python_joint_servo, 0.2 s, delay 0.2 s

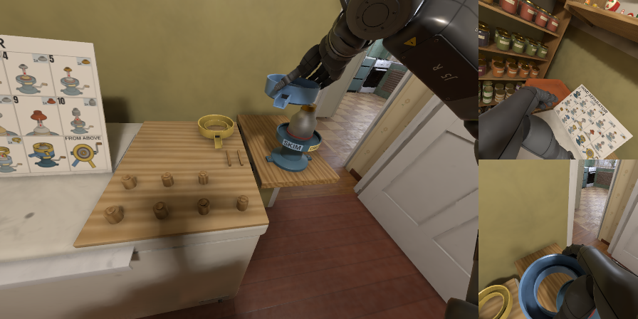R joints 147 56 -91 103 -108 95 -67, 586 -306 230, 52 30 -80, 50 -87 -1, 96, tips 16 -22 117, 21 120 116, 4 119 118, -12 116 117, -28 110 98. L joints 68 129 30 109 114 -94 112, 257 344 423, 82 -35 -46, -40 -92 -1, 96, tips 15 12 123, 21 -106 124, 4 -106 125, -13 -107 122, -28 -104 102. Torso joints 107. Base. Head -20 24. Camera 229 -31 329, 70 -31 -64, -33 -94 10
right.servo_j([2.558, 0.983, -1.589, 1.789, -1.878, 1.655, -1.174])
right.gripper.move(0.096)
right.move_thumb(0.016, -0.022, 0.117)
right.move_index(0.021, 0.120, 0.116)
right.move_middle(0.004, 0.119, 0.118)
right.move_ring(-0.012, 0.116, 0.117)
right.move_little(-0.028, 0.110, 0.098)
left.servo_j([1.183, 2.251, 0.517, 1.899, 1.993, -1.635, 1.951])
left.gripper.move(0.096)
left.move_thumb(0.015, 0.012, 0.123)
left.move_index(0.021, -0.106, 0.124)
left.move_middle(0.004, -0.106, 0.125)
left.move_ring(-0.013, -0.107, 0.122)
left.move_little(-0.028, -0.104, 0.102)
torso.move(0.107)
base.move(0.000, 0.000, 0.000)
head.move(-0.349, 0.419)

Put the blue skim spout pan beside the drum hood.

right.servo_j([2.558, 1.136, -1.591, 1.906, -1.916, 1.705, -1.160])
right.move_thumb(0.012, -0.015, 0.119)
right.move_index(0.020, 0.107, 0.121)
right.move_middle(0.005, 0.109, 0.120)
right.move_ring(-0.011, 0.107, 0.120)
left.servo_j([1.183, 2.252, 0.518, 1.898, 1.993, -1.635, 1.950])
